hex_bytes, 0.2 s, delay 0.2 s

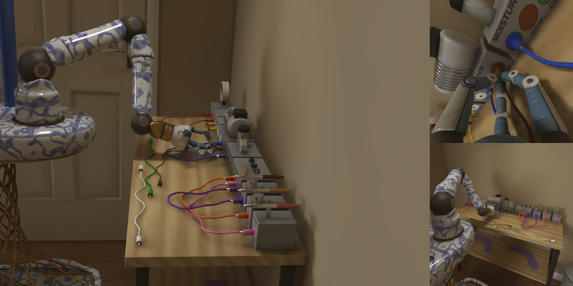R 30 623 1617, 94 32 11, -32 95 -3, 0, tips 0 -7 143, 7 3 144, -8 5 145. Base. Camera 660, 2 35 94, 100 -6 0

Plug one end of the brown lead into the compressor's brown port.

8007DB850800800800D5480080080081581181B7EE80F819800800800
